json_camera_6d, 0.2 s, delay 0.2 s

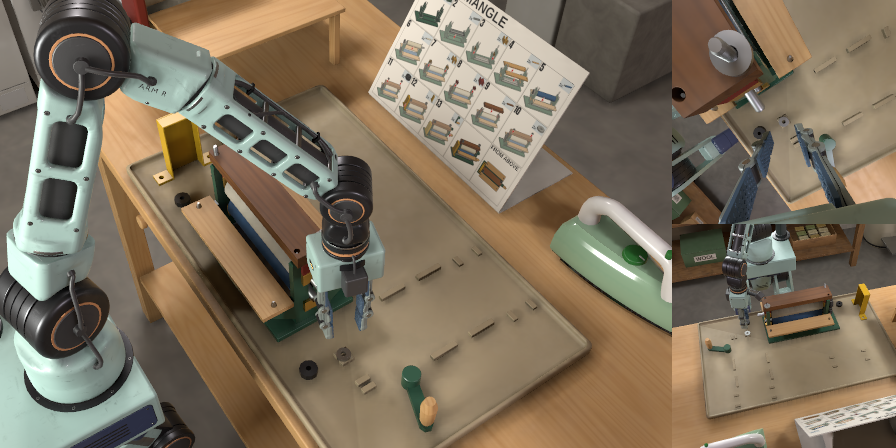R 13 144 1203, 0 66 75, 95 -22 20, 40. Base. Camera 1112, 0 -66 -75
{"arm": {"position": [0.013, 0.144, 1.203], "rotation": [-0.299, -0.716, 0.630, 0.954, -0.225, 0.197], "gripper": 0.040}, "base": [0.000, 0.000, 0.000]}

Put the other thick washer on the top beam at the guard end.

{"arm": {"position": [0.012, 0.169, 1.231], "rotation": [-0.515, -0.643, 0.567, 0.857, -0.388, 0.338], "gripper": 0.040}, "base": [0.000, 0.000, 0.000]}
